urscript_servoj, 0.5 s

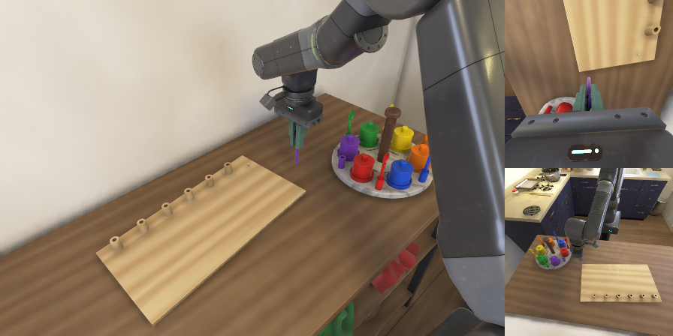R joints 4 43 72 0 65 77, 620 -99 157, 0 0 -100, 99 17 0, 7. Torso joints 503. Base. Camera 99 313 631, 68 -36 -64, -52 -85 -7
servoj([0.0616, 0.7570, 1.2548, 0.0034, 1.1266, 1.3388])
rq_move(238)
set_torso([0.503])
set_base([0.000, 0.000, 0.0000])

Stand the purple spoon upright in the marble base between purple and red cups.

servoj([0.2658, 0.7960, 1.2006, -0.0060, 1.1465, 1.1567])
rq_move(254)
